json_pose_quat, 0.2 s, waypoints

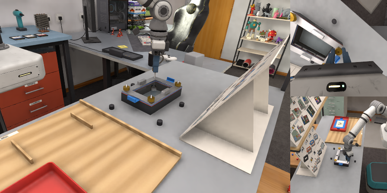R 526 457 87, 0 0 -100, -54 84 0, 22. Base. Camera 881 -238 369, -44 77 -47, 85 52 6
{"arm": {"position": [0.526, 0.457, 0.087], "rotation": [0.001, 0.281, -0.960, 0.000], "gripper": 0.022}, "base": [0.000, 0.000, 0.000]}

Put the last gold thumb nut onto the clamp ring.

{"arm": {"position": [0.527, 0.456, 0.078], "rotation": [0.000, 0.276, -0.961, 0.002], "gripper": 0.013}}
